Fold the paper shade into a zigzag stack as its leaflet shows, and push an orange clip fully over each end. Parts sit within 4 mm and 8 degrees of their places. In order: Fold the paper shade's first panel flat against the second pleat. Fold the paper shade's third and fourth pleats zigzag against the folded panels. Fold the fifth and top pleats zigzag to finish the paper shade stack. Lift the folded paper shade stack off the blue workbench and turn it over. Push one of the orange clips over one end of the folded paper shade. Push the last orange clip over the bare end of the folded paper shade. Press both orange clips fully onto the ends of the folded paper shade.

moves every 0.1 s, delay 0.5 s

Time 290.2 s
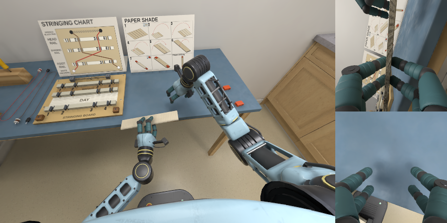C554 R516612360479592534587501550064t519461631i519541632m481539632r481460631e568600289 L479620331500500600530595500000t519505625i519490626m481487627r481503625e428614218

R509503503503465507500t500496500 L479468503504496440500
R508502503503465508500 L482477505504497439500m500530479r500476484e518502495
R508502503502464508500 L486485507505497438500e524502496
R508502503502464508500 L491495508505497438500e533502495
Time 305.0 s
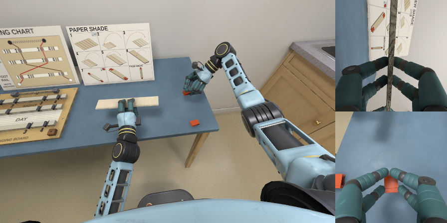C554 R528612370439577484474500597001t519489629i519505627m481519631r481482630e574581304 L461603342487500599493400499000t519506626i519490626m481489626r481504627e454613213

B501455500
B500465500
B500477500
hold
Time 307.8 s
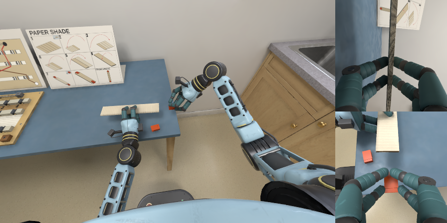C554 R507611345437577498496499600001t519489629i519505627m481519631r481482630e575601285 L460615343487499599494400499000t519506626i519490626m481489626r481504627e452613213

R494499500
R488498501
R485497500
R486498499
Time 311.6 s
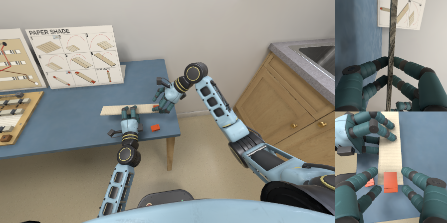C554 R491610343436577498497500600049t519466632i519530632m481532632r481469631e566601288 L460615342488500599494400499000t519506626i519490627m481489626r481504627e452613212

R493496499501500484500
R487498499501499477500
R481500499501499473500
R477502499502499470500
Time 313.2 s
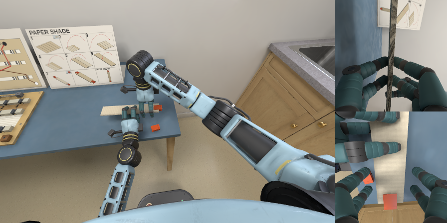C554 R479614342500600500495500600070t519457631i519543631m481543631r481457631e542579304 L460615342487500599494400499000t519506626i519490627m481489626r481504627e453613212

Rt500512500m500488500r500512500
R501500498t500501500i500498500m500498500r500503500
Rt500505499i500492499m500492499r500508499
Rt500506499i500491498m500491498r500509498
Rr500509499
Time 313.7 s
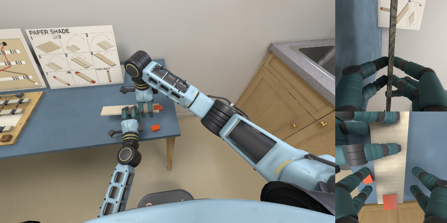C554 R479614342501600500495500600068t519458631i519542631m481542631r481458631e541579304 L460615342487500599494400499000t519506626i519490627m481489626r481504627e452613212

Rt500505500i500492499 Lt500484490i500526483m500531476r500476484
hold
Rm500493499
Rt500505499
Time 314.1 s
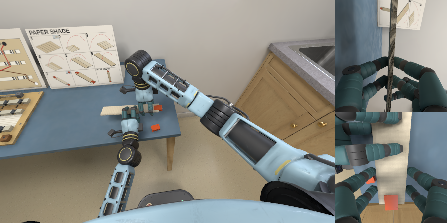C554 R479614342501600496495504600050t519468631i519533631m481533631r481467631e540578304 L460615342487500599494400499000t519506626i519490627m481489626r481504627e452613212

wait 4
R501499500
hold
hold
hold
Lt500499498i500509494m500515490r500494497
Lt500506500i500493498m500492498r500512502
Lt500508500m500493498r500512502
Lt500507500i500493498m500493498r500512502
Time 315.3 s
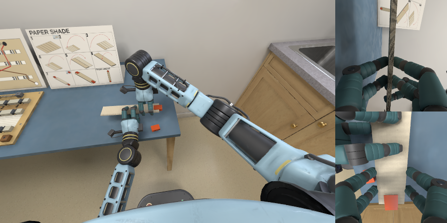C554 R479614342501600496495504600046t519470631i519531631m481531631r481469631e540578304 L460615342487500599494400499000t519506626i519490627m481489626r481504627e452613212

Lt500502500i500493500m500494500r500509501
Lt500500503i500498504m500501504r500502502
Lt500500504i500504503m500507503r500499502
Li500507502m500507502
Lt500501502i500503503m500504503r500498501
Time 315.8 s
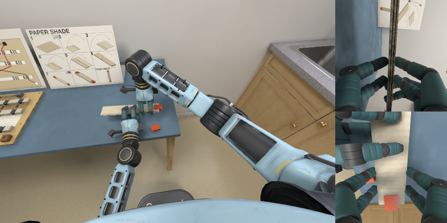C554 R479614342501600496495504600046t519470631i519531631m481531631r481469631e541578304 L460615342487500599494400499008t519511626i519487625m481485624r481511628e452613212

Li500500503m500500503
Li500498503m500502503r500499500
Lm500502502
Lm500499502
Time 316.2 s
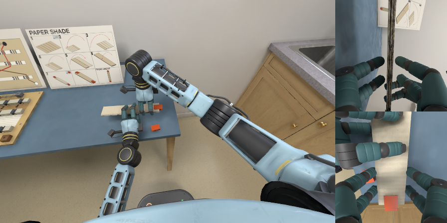C554 R479614342501600496495504600046t519470631i519531631m481531631r481469631e541578304 L460615342487500599494400499016t519514629i519482627m481483627r481518630e452613212

Lm500496502
L501499498t500507500i500494500m500491500r500506500
L501498490t500519500i500482500m500480499r500518500
L503497480t500521500i500479500m500480499r500520500
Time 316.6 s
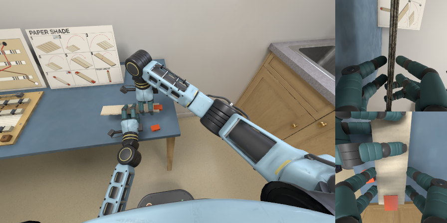C554 R479614342501600496495504600046t519470631i519531631m481531631r481469631e541578304 L460615342487500599494400499014t519515631i519485630m481486630r481516631e452613212

L504496470i500484500r500516500
R501499499 L505495463501500502500
R505500504500500501500 L506490463503499510500
R510500511500499503500 L506483465506498521500
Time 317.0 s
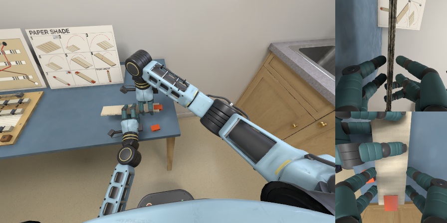C554 R479614342501600496495504600046t519470631i519531631m481531631r481469631e541578304 L460615342487500599494400499017t519516631i519483631m481483632r481517631e452613212

R516500520500499505500 L506476469512496535500
R521500526501498506500 L506471472517495546500
R524500530501498507500 L506470475523497552500
R525500531501497507500 L506471478527499555500
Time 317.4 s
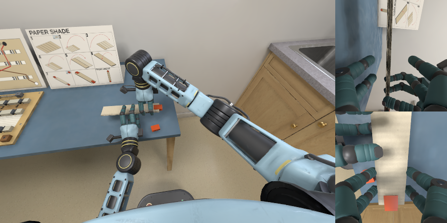C554 R479614342501600496495504600046t519470631i519531631m481531631r481469631e540578304 L461614335487500599494400499056t519537631i519464631m481465631r481536631e450611205

R525500531501497508500 L506476482530503555500
R525500532501497508500 L505480486532507554500
R525499531501498508500 L504484489533511553500
R526499532501498507500 L503486491534513552500
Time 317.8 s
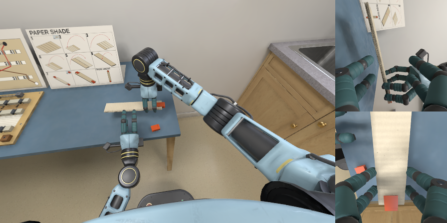C554 R483614347497600496494503600046t519470631i519531631m481531631r481469631e544578305 L463608325486487598524403491058t519537631i519463631m481463631r481537631e441609200

R525499531501498507500 L502488493535515551500
R525500530501497507500 L502489494537516550500
R521500526501498506500 L502490495539517548500
R517500520501498505500 L502490497541518546500
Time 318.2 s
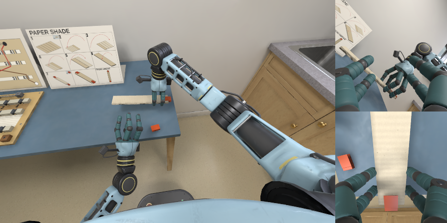C554 R490614357489599497490502600046t519470631i519531631m481531631r481469631e549577306 L465599318505455589572439466058t519537631i519463631m481463631r481537631e422609206

R511500512 L503491498542519544500
L504491499544521542500
R503499501 L506493501545522539500
L507494503545524538500
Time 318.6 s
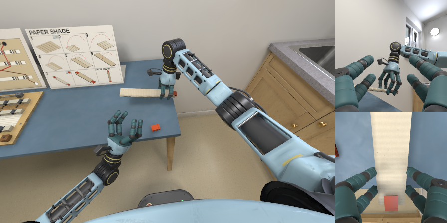C554 R498614367481598497488501599046t519470631i519531631m481531631r481469631e553574308 L467594315546439565582500443058t519537631i519463631m481463631r481537631e402603219

L508496504544526537500
L510498506543528537500
L511500507541530537500
L512501509539531537500
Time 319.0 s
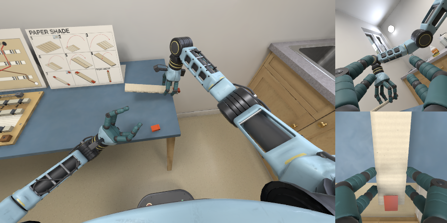C554 R502614373477597497486500599046t519470631i519531631m481531631r481469631e553572309 L469592313582449526555561443058t519537631i519463631m481463631r481537631e391594234

L513503509537531537500
L513504510534531537500
L513505510531530536500
L513506510528530536500
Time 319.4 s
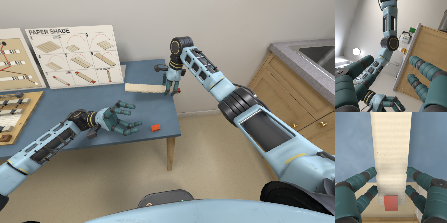C554 R502614373477597497486500599046t519470631i519531631m481531631r481469631e554572309 L472591313597483483512596474058t519537631i519463631m481463631r481537631e390587252

L513507510525528535500
L514507509523526534500
L513507509521524532500e539463535
L513507508519523531500e540460531
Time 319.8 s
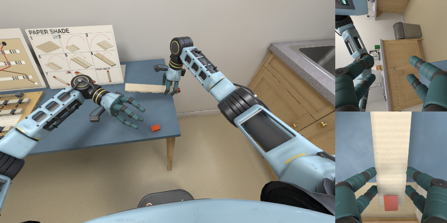C554 R502614373477597497486500599046t519470631i519531631m481531631r481469631e554572308 L476594315583533455473594518058t519537631i519463631m481463631r481537631e396578271

L512508507517522529500e540455527
L511508507516520529500e542454523
L510508507515519527500e542455518
L510508507515517526500e545461514
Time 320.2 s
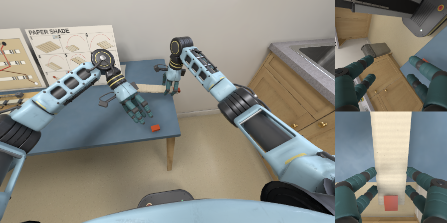C554 R502614373477597497486500599046t519470631i519531631m481531631r481469631e554572308 L479597318547572449453569555058t519537631i519463631m481463631r481537631e407568285

L510509507514516525500e546464509
L510511506514515524500e548474507
L508517505512513522500
L507524504510510518500
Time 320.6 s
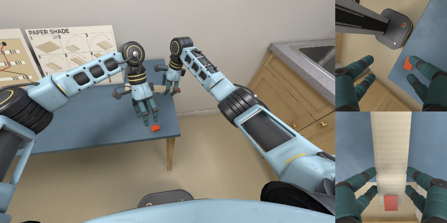C554 R502615373477597497486500599046t519470631i519531631m481531631r481469631e554572308 L482600321509590458452541578058t519537631i519463631m481463631r481537631e419555294

L504529502507507512500
L502530500
L500522499
hold
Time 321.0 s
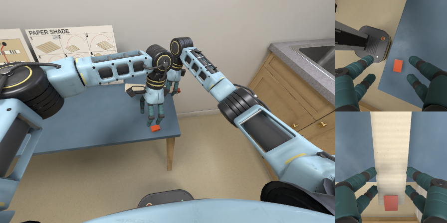C554 R502615373477597497486500599046t519470631i519531631m481531631r481469631e553572308 L484604324476594474459515590058t519537631i519463631m481463631r481537631e433543298

hold
hold
L500500499
hold
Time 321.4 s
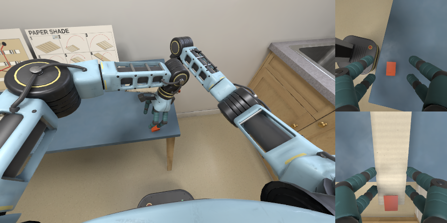C554 R502614373477597497486500599046t519470631i519531631m481531631r481469631e553572308 L486612325459590485467501594058t519537631i519463631m481463631r481537631e442544298

hold
hold
hold
R499499498
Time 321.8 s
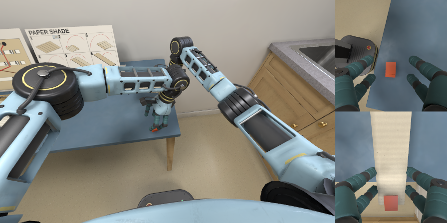C554 R502614373477597497486500599046t519470631i519531631m481531631r481469631e553572308 L486615325459590486467500594058t519537631i519463631m481463631r481537631e443545298

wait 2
L501510499500501501500t500497500i500502500m500502500r500498500
L503520499500502501500t500495500i500505500m500505500r500495500
L504529499500503501500t500495500
L503531499t500495500i500505500m500505500r500495500
L501528498500502500500t500497500i500505500m500505500r500495500
L500521498t500488498i500519496m500519496r500481496
L499513499t500496500i500507499m500507499r500493499
Lt500501500i500498500m500498500r500502500
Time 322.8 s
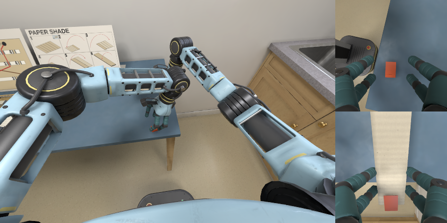C554 R502614372477597497486500599046t519470631i519531631m481531631r481469631e553572308 L486617325458590486468500595054t519535631i519464631m481465631r481536631e444547298

L500502499t500505501m500492502
hold
Lm500495501r500506501
Lm500495501
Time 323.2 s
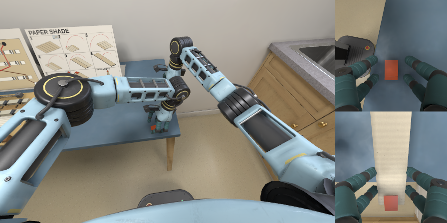C554 R502614372477597497486500599046t519470631i519531631m481531631r481469631e553572308 L487626325457589487470500595040t519528630i519473631m481473630r481528631e447552298

Lt500494500i500505500m500504501r500496501
Lt500488500i500511500m500511500r500489500
Lt500488500i500511500m500511500r500489500
Lt500499500i500502500m500503500r500497500
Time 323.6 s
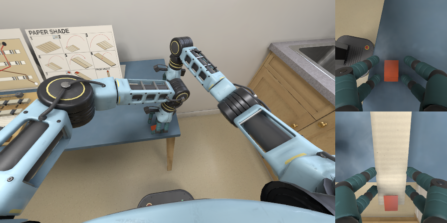C554 R502614373477597497486500599046t519470631i519531631m481531631r481469631e553572309 L487628325458590487470500595041t519529631i519472631m481474630r481527630e447553298

Lt500496499i500508498m500508498r500492498
Lt500493497i500511496m500513496r500488496
Lt500491497i500513496m500514496r500487496
Lr500488496
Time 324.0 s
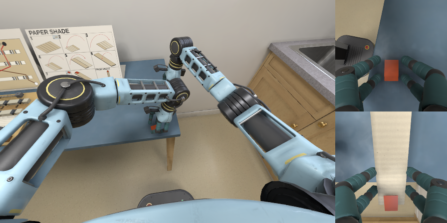C554 R502614373477597497486500599046t519470631i519531631m481531631r481469631e553572309 L487628325458590487470500596028t519521631i519477631m481477631r481524631e447553298

Li500504499
Lm500512496
hold
hold
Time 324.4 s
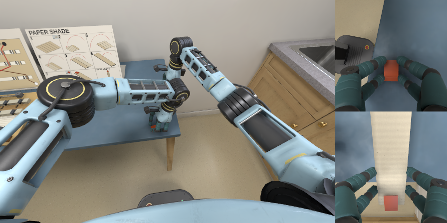C554 R502614373477597497486500599046t519470631i519531631m481531631r481469631e553572309 L487628325458590487470500596011t519514629i519487629m481481630r481519630e447553298

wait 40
L497490499500504500500
L493481499500509500500
L487479499500518500500
L481485499500528500500
L476492499500534500500
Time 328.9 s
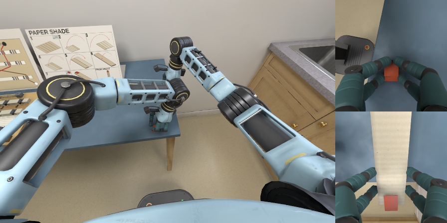C554 R502614373477597497486500599046t519470631i519531631m481531631r481469631e553572309 L487628325458590487470500596002t519511628i519493627m481482630r481519630e447553298

L473496500500538500500
L472498500500539500500
L472499499500539501500
L473500499500539501500
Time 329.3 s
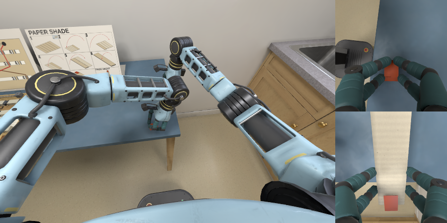C554 R502614372477597497486500599046t519470631i519531631m481531631r481469631e553572308 L485623325457590492482500598002t519511628i519493627m481482630r481519630e444549298

L473500499500539501500
L473500499499539500500
L473500499499539500500
L474500497499539500500
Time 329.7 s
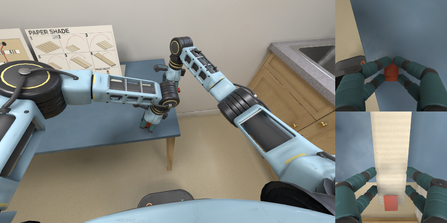C554 R502614372477597497486500599046t519470631i519531631m481531631r481469631e553572308 L477622326457590510522500597002t519511628i519493627m481482630r481519630e434544298

L475500497500539500500e460487480
L476500497500539500500e460487477
L476500497500539500500
L476500497500540500500e454497468
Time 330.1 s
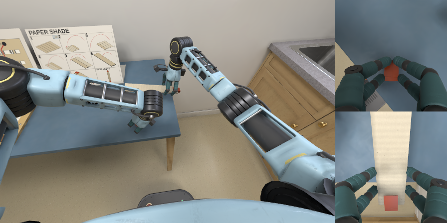C554 R502614372477597497486500599046t519470631i519531631m481531631r481469631e553572308 L468622327465590527561500579002t519511628i519493627m481482630r481519630e423539295

L476500497500540500500e449510462
L475500497500539500500e447518456
R500499497 L474500497500539500500e449523451
R496500490500499499500 L473500497500539500500e454524448
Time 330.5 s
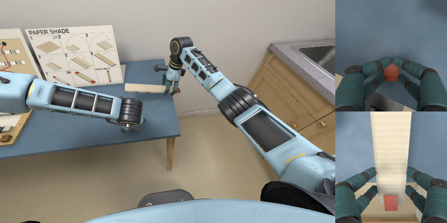C554 R502614373477597497486500599046t519470631i519531631m481531631r481469631e553572308 L461623327479590539589500547002t519511628i519493627m481482630r481519630e410535290

R492502480501497497500 L471500496500540500500e463518449
R486504469501495494500 L469500495500540500500e469517449
R481506460502494493500 L467500494501540500500
R478506455502493492500 L466500494501540500500
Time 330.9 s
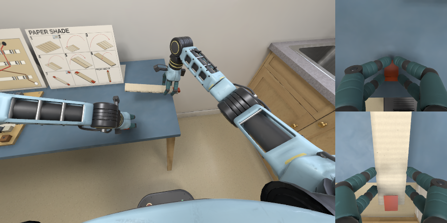C554 R502614373477597497486500599046t519470631i519531631m481531631r481469631e553572309 L454622327498590543600500505002t519511628i519493627m481482630r481519630e395536279

R477507452502492491500 L465500494501540500500e485510463
R477509451501492491500 L465499494501540500500
R478511453501492491500 L466500494501540500500
R481520460501494493500 L467500495501540500500
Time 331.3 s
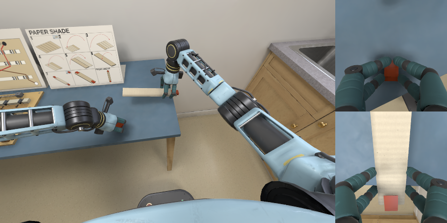C554 R499615367481598497483499599046t519470631i519531631m481531631r481469631e554575307 L445623326516590540593500463002t519511628i519493627m481482630r481519630e381542263

R486529469501495494500 L472502496500539500500
R492531480 L486505499500531500500
R497528489 L500508502500521500500
R500519495 L506507502
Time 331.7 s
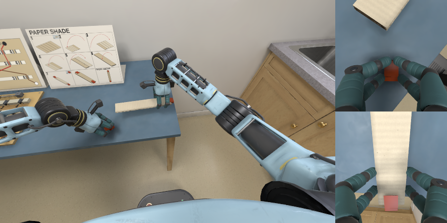C554 R492618352491600499475499597046t519470631i519531631m481531631r481469631e554581305 L434623324531590530569500428002t519511628i519493627m481482630r481519630e376546250

Re501501500 L506504501500505500500
hold
hold
hold
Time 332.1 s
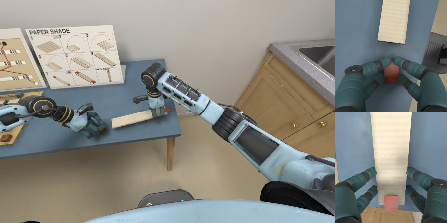C554 R487626343497600500470499595046t519470631i519531631m481531631r481469631e552586302 L426624323540590516537500407002t519511628i519493627m481482630r481519630e376548248

hold
hold
hold
L502499499
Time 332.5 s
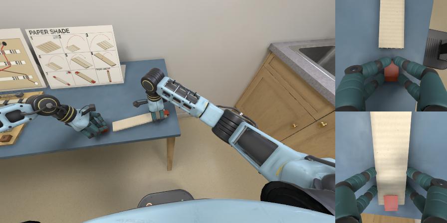C554 R487630343497600499470500595046t519470631i519531631m481531631r481470631e552587301 L427626324542590513531500405002t519511628i519493627m481482630r481519630e376548251

L503499500
hold
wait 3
L502500499
L504501500
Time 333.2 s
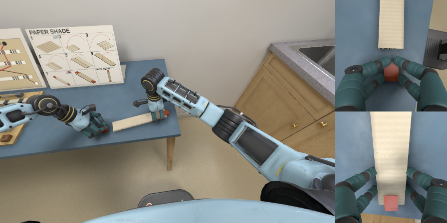C554 R487630343497600499470500595046t519470631i519531631m481531631r481469631e552587301 L428626324542590513531500405002t519511628i519493627m481482630r481519630e376548251

L506502500500501500500
L507503501
L507502501
L508501502501501500500
L508500502
L509499502
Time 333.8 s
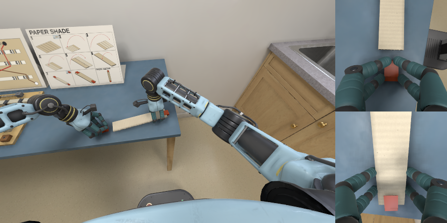C554 R487630343497600499470500595046t519470631i519531631m481531631r481469631e552587301 L428626324542590513531500405002t519511628i519493627m481482630r481519630e376548252

L509499501
L509499501
L508499501
L508499502
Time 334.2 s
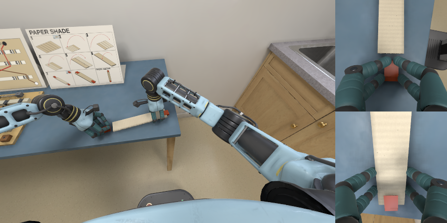C554 R487630343497600499470500595046t519470631i519531631m481531631r481469631e552587301 L430627325542590513530500404002t519511628i519493627m481482630r481519630e377548253

L509499502
L509499502
L509499502e503497509
L508499501
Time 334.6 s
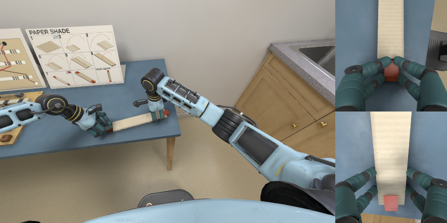C554 R487630343497600499470500595046t519470631i519531631m481531631r481469631e552587301 L433627325542590513529500404002t519511628i519493627m481482630r481519630e378548255

L508499501
L509499501
L509499502
L509499502
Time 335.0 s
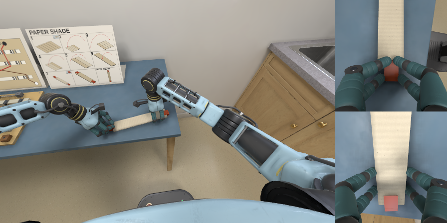C554 R487630343497600499470500595046t519470631i519531631m481531631r481469631e552587301 L435627326542590513529500404002t519511628i519493627m481482630r481519630e378548256

hold
hold
hold
hold
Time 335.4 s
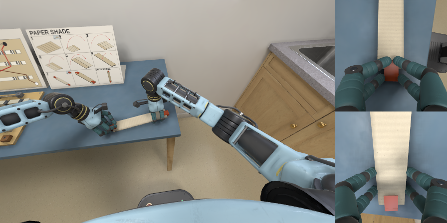C554 R487630343497600499470500595046t519470631i519531631m481531631r481470631e552587301 L438627327542590513529500404002t519511628i519493627m481482630r481519630e379548258

hold
Ri500493499m500494500
Rt500502500i500497500m500498500r500503500 Lt500504501i500495501m500507497r500493497
Rt500499500i500501500m500501500r500499500 Lt500514503i500484504m500496500r500504500
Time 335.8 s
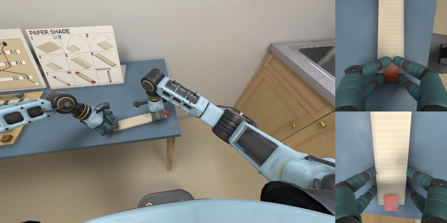C554 R487630343497600499470500595046t519470631i519531631m481531631r481469631e552587301 L439627327542590513529500404002t519511628i519493627m481482630r481519630e380548260

Rt500497500i500503500m500503500r500497500 Lt500521503i500476504m500486501r500513501
Rt500495500i500505500m500504500r500495500 Lt500519502i500478503m500484501r500515501
Rt500492500i500507500m500508500r500491500
Ri500505500m500508500r500490500 Lm500494500r500506500
Rm500507500r500491500
Rm500502500r500494500
R506496501498500506500m500499500r500496500 L497499499501500497500
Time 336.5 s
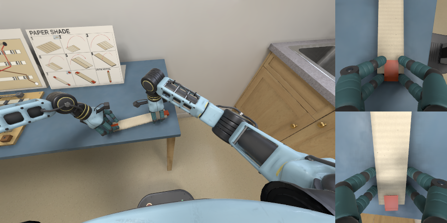C554 R487630343497600499470500595049t519468631i519533631m481533631r481469631e552587301 L439627327542590513529500404026t519523631i519480630m481478631r481523630e380548260

R513493503495501513500r500499500 L493499497503499492500
R523491506492501523500r500502500 L489499496504499488500
R532492508490501531500r500503500 L487499494504499486500
R538493511489500536500r500503500 L487499495505500487500
